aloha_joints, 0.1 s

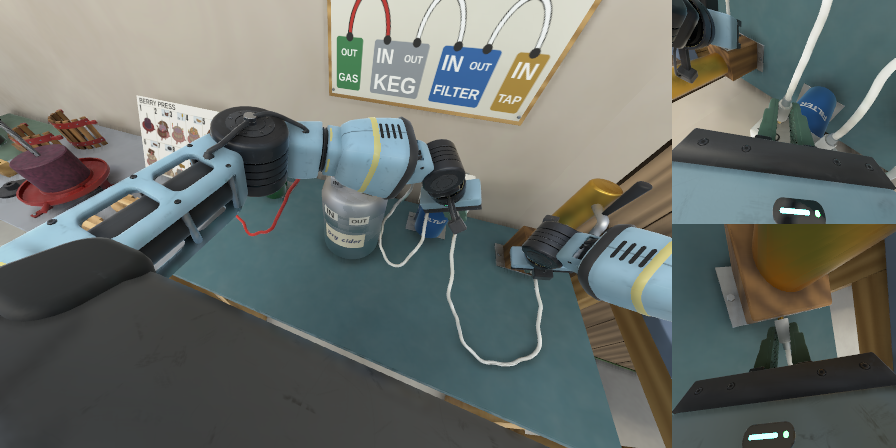R joints 109 35 -120 76 57 -63 55, 636 -360 65, 37 -41 -83, 0 -90 44, 17. L joints 113 3 -102 68 83 -45 -105, 617 -114 195, 36 -45 -82, 2 88 -48, 16. Torso joints 438. Base. Camera 168 28 605, 60 23 -77, 37 -93 0
[1.965, 0.054, -1.782, 1.195, 1.446, -0.780, -1.834, 0.15, 1.909, 0.612, -2.098, 1.330, 0.989, -1.096, 0.963, 0.15, 0.438, 0.000, 0.000, 0.000]

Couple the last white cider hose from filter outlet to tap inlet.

[1.955, 0.039, -1.771, 1.152, 1.465, -0.784, -1.873, 0.00, 1.907, 0.610, -2.097, 1.325, 0.990, -1.094, 0.960, 0.00, 0.438, 0.000, 0.000, 0.000]
